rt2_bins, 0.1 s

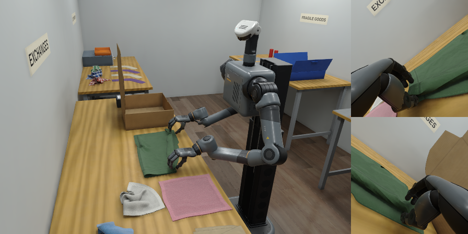R 398 -262 41, 49 -5 -87, 86 -13 50, 30, tips 17 24 123, 26 70 125, 6 70 125, -15 70 121. L 483 128 37, 49 2 -87, -87 -3 -49, 31, tips 17 -23 123, 26 -70 125, 6 -70 124, -15 -70 121. Base. Camera 750 1300 860, -21 -89 -41, -98 22 1

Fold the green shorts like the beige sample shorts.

0 125 128 127 128 129 129 175 128 128 128 128 128 128 128 128 128 128 128 128 125 129 128 127 129 128 174 128 128 128 128 128 128 128 128 128 128 128 128 128 128 128
